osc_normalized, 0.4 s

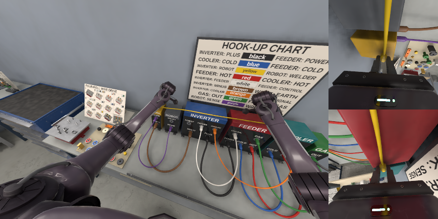R 708 -417 1149, 12 -66 -74, 99 2 14, 17. L 702 277 1104, 17 48 -86, -98 11 -13, 17. Base. Camera 139 26 1608, 71 24 -66, 32 -95 0

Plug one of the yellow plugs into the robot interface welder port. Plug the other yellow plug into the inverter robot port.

[-0.018, 0.000, 0.031, -0.005, 0.000, 0.027, 1.00, -0.004, -0.002, 0.047, 0.007, -0.019, -0.028, 1.00, 0.000, 0.000, 0.000]
